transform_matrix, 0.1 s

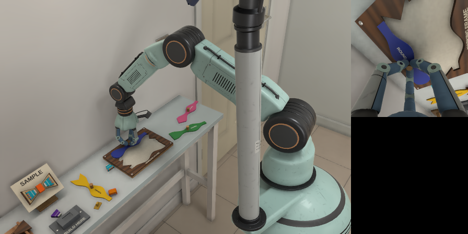R 538 247 34, 1 3 -100, -69 73 1, 6, tips 0 -10 146, 9 4 146, -11 7 146. Base. Camera -444 655 927, 67 -44 -60, -58 -81 -5
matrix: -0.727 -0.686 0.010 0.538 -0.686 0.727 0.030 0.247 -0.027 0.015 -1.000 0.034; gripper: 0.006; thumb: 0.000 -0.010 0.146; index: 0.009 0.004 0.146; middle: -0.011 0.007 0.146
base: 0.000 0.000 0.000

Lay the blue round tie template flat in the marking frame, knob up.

matrix: -0.726 -0.687 0.010 0.538 -0.687 0.726 0.030 0.247 -0.028 0.015 -1.000 0.031; gripper: 0.000; thumb: -0.001 0.000 0.140; index: -0.003 -0.001 0.139; middle: 0.004 -0.004 0.136
